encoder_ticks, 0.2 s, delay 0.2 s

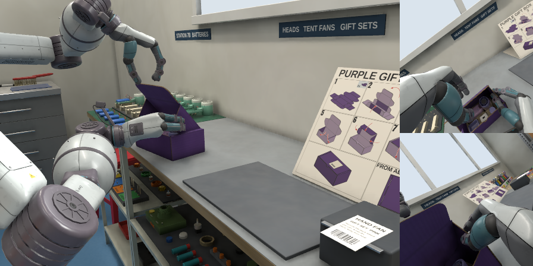R joints 64 39 -67 123 -45 -89 153, 718 -101 111, 93 31 -19, 36 -89 28, 0, tips 22 47 153, 28 67 155, 6 61 151. L joints 111 31 -70 124 48 -103 78, 667 -12 251, 9 0 -100, -100 1 -9, 40, tips 22 -28 153, 30 -88 154, 6 -88 154. Torso joints 390. Base. Camera 283 -1086 368, 44 86 -26, 88 -47 -6
2776,2489,1284,3448,1539,1037,3788,0,22,47,153,28,67,155,6,61,151,3307,2404,1256,3453,2591,875,2938,40,22,-28,153,30,-88,154,6,-88,154,390,0,0,2048

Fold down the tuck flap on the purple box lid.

2775,2492,1282,3447,1537,1041,3789,0,22,73,142,28,42,145,7,57,149,3341,2380,1185,3450,2586,827,3071,40,22,-28,153,30,-88,154,6,-88,155,391,0,0,2048
